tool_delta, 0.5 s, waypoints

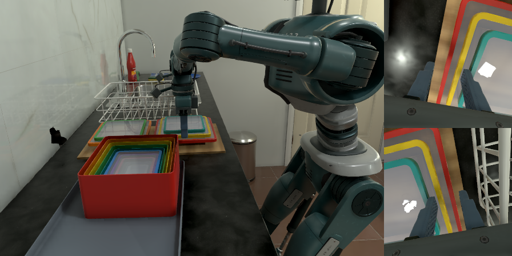R -44 343 1167, 0 100 1, -4 -1 100, 34. L -35 343 944, 0 100 -1, -4 1 100, 41. Base. Camera 415, -1 33 94, 100 3 0

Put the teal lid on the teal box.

R506480437501500500501 L506485436499500500501
